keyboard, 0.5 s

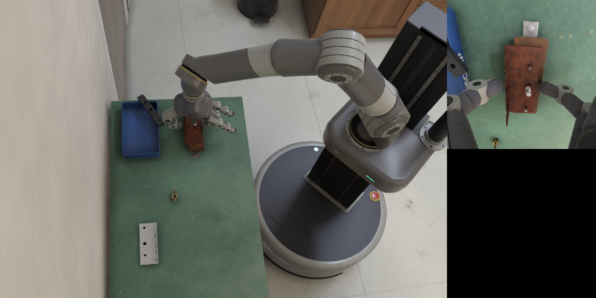R 13 1321 756, 0 100 0, 100 0 10, 56, tips 0 -41 164, 30 125 157, 0 38 166, -30 125 157. Base. Camera 2207, 8 89 45, 100 -8 0

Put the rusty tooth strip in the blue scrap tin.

> f4 x11 thumb 0 5 -7 middle 0 -6 -6
